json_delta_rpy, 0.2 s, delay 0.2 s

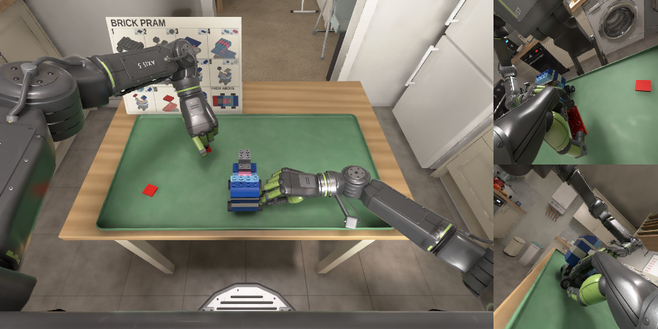R 369 -54 34, -1 70 -72, -1 72 70, 12, tips 15 33 125, 24 61 126, 6 60 126, -10 40 66, -21 39 59. L 502 128 102, 0 0 -100, 92 40 0, 33, tips 16 -14 110, 15 -80 111, 6 -43 66, -10 -41 59, -21 -41 53. Base. Head 0 55. Camera 96 -1 594, 57 0 -82, 0 -100 0

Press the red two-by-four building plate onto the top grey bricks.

{"right": {"grip": 0.12}, "left": {"position": {"x": -6.4, "y": -22.7, "z": 14.4}, "rotation": {"roll": -0.3, "pitch": -0.1, "yaw": 14.6}, "grip": 0.20, "ring": {"ring_x": -0.4, "ring_y": -0.7, "ring_z": -0.9}, "little": {"little_x": -0.2, "little_y": -0.3, "little_z": -0.9}}}
